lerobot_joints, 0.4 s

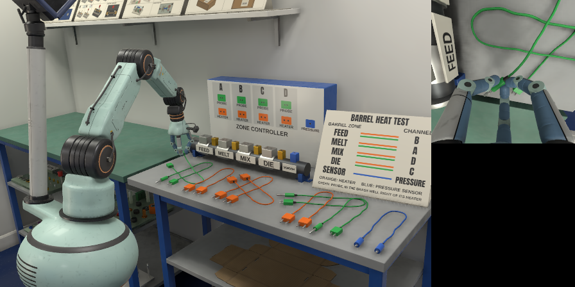R joints -24 38 78 -7 50 -132, 539 236 859, 8 0 -100, -94 34 -7, 7, tips 0 -15 146, 9 8 144, -5 6 143. Torso joints 215. Base. Camera -646 -1075 1443, 70 65 -30, 67 -74 -7
{"j1.pos": -23.6, "j2.pos": 38.3, "j3.pos": 78.4, "j4.pos": -7.3, "j5.pos": 50.1, "j6.pos": -132.5, "grip.pos": 5, "thumb_x.pos": 0.0, "thumb_y.pos": -15.3, "thumb_z.pos": 145.9, "index_x.pos": 8.8, "index_y.pos": 7.7, "index_z.pos": 144.1, "middle_x.pos": -5.2, "middle_y.pos": 6.4, "middle_z.pos": 143.2, "t1.pos": 214.6, "forward.pos": 0.0, "left.pos": 0.0, "turn_left.pos": 0.0}

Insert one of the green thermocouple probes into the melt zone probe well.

{"j1.pos": -29.3, "j2.pos": 32.2, "j3.pos": 85.2, "j4.pos": -38.6, "j5.pos": 54.8, "j6.pos": -130.2, "grip.pos": 9, "thumb_x.pos": 1.0, "thumb_y.pos": 14.0, "thumb_z.pos": 125.7, "index_x.pos": -9.3, "index_y.pos": -15.3, "index_z.pos": 124.0, "middle_x.pos": 3.6, "middle_y.pos": -13.5, "middle_z.pos": 132.1, "t1.pos": 214.6, "forward.pos": 0.0, "left.pos": 0.0, "turn_left.pos": 0.0}
